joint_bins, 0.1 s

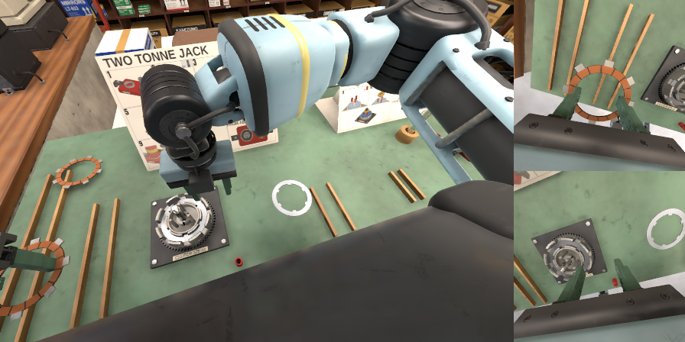R joints 130 12 -96 109 -83 84 -80, 403 13 131, 0 0 -100, -8 -100 0, 54. L joints 137 82 -104 138 93 -90 62, 347 341 128, 0 1 -100, 10 -100 -1, 64. Torso joints 342. Base. Camera 203 -21 479, 53 -16 -83, -30 -95 0

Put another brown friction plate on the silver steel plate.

126 142 125 139 123 127 128 116 124 111 131 126 130 132 142 158 128 128 128 128
